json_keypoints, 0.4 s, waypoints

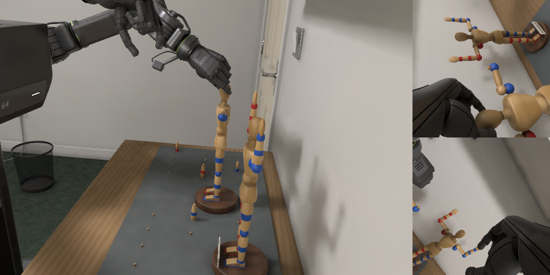R 539 -169 456, 38 -18 -91, 91 25 33, 18, tips 13 18 105, 13 61 105, 5 36 62, -9 34 55, -18 33 50. L 644 73 335, 53 49 -69, -67 74 2, 15, tips 13 -19 104, 13 -57 105, 5 -37 55, -8 -36 49, -18 -34 45. Base. Camera 769 -742 538, -18 91 -38, 97 22 6
{"right": {"points": [493.7, -148.2, 564.8, 521.6, -174.0, 449.4, 556.1, -164.6, 461.8], "thumb": [12.6, 18.0, 104.7], "index": [12.9, 60.8, 105.4], "middle": [5.4, 36.3, 62.2], "ring": [-8.5, 34.0, 55.3], "little": [-17.9, 32.8, 49.9]}, "left": {"points": [580.3, 13.7, 418.0, 632.3, 85.9, 335.6, 655.8, 59.8, 335.0], "thumb": [12.7, -19.5, 104.4], "index": [13.1, -57.0, 105.3], "middle": [5.0, -37.5, 55.4], "ring": [-8.3, -35.6, 49.4], "little": [-18.0, -33.7, 44.7]}, "base": [0.0, 0.0, 0.000]}

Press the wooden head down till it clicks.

{"right": {"points": [493.6, -148.1, 564.8, 521.4, -174.1, 449.4, 556.2, -164.6, 462.0], "thumb": [12.8, 18.0, 104.7], "index": [12.8, 60.8, 105.4], "middle": [5.4, 36.3, 62.0], "little": [-17.3, 32.8, 49.3]}, "left": {"points": [580.2, 14.3, 437.7, 629.2, 89.2, 354.9, 658.2, 56.9, 354.2], "thumb": [12.6, -14.9, 104.5], "index": [13.0, -64.4, 105.3], "middle": [5.0, -36.5, 58.9], "ring": [-8.3, -35.6, 51.4], "little": [-18.0, -33.7, 46.7]}, "base": [0.1, 0.0, 0.000]}
